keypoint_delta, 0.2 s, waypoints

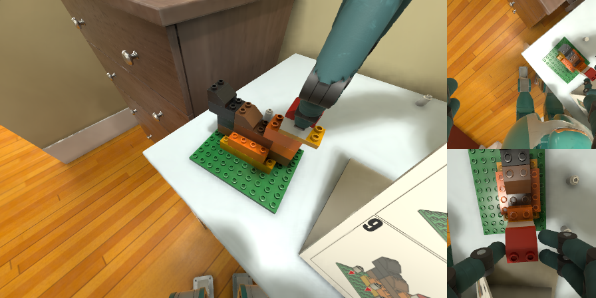R 94 97 129, 0 100 0, 59 0 81, 33, tips 0 -25 144, 12 25 146, -12 26 146. L -147 -165 159, 0 100 0, 100 0 7, 126, tips 0 75 145, 12 -74 147, -12 -74 147. Base. Head -4 54. Camera 223, 0 81 59, 100 0 0

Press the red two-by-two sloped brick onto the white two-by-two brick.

R500490500503500504497500496t500503501i500496500m500497500 L500500500500501500500501500 E499500
